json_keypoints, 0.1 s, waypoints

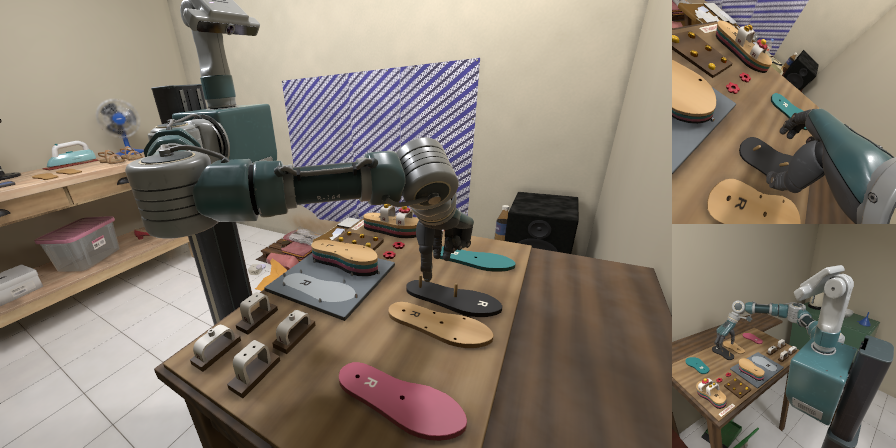R 607 -121 81, 1 1 -100, 12 99 1, 63, tips 15 8 124, 24 86 126, 6 86 125, -10 41 66, -22 39 60. Base. Camera 698 -644 390, -44 81 -39, 89 45 -9
{"arm": {"points": [606.2, -121.9, 201.3, 602.1, -161.8, 80.8, 612.3, -79.3, 81.9], "thumb": [14.9, 7.9, 124.0], "index": [23.7, 85.8, 125.5], "middle": [6.4, 86.2, 125.2], "ring": [-9.6, 40.5, 66.0], "little": [-21.6, 39.3, 59.7]}, "base": [0.0, 0.0, 0.000]}

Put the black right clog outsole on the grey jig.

{"arm": {"points": [619.7, -123.8, 192.7, 615.9, -165.1, 72.6, 626.5, -82.6, 72.7], "thumb": [14.9, 8.7, 123.9], "index": [23.6, 86.5, 125.0], "middle": [6.4, 86.1, 124.7], "ring": [-9.6, 40.6, 66.7], "little": [-21.4, 39.3, 59.0]}, "base": [0.0, 0.0, 0.001]}
